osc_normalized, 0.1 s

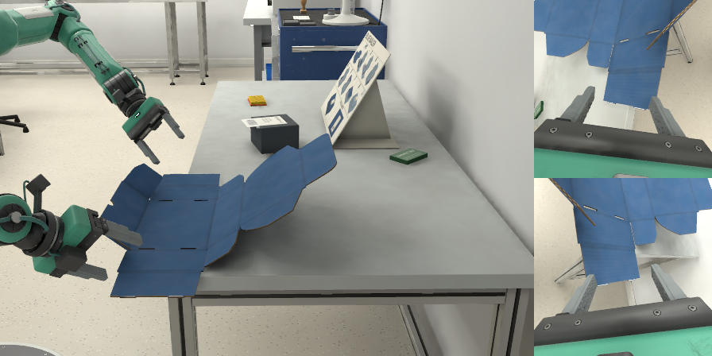R 500 -289 858, 62 54 -57, 70 -4 72, 82. L 499 268 857, 61 -54 -58, -71 -3 -71, 82. Base. Camera 750 -1179 1349, 0 93 -37, 100 0 -1

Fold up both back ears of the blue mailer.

[0.019, -0.006, 0.017, 0.004, 0.059, 0.010, -0.49, 0.020, 0.005, 0.024, -0.003, 0.064, -0.010, -0.49, 0.000, 0.000, 0.000]
